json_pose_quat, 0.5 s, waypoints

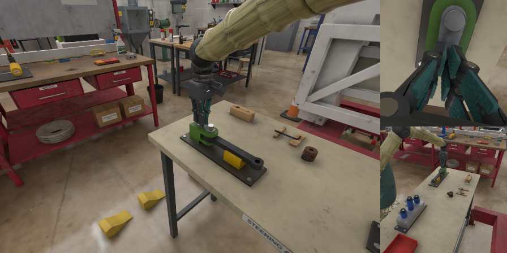R 656 268 986, 0 0 -100, -91 41 0, 6. Camera 130 41 1322, 75 38 -54, 46 -89 0
{"arm": {"position": [0.656, 0.268, 0.986], "rotation": [0.001, -0.542, 0.840, 0.001], "gripper": 0.006}}

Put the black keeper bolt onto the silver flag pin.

{"arm": {"position": [0.657, 0.266, 0.987], "rotation": [-0.001, -0.730, 0.683, 0.000], "gripper": 0.021}}
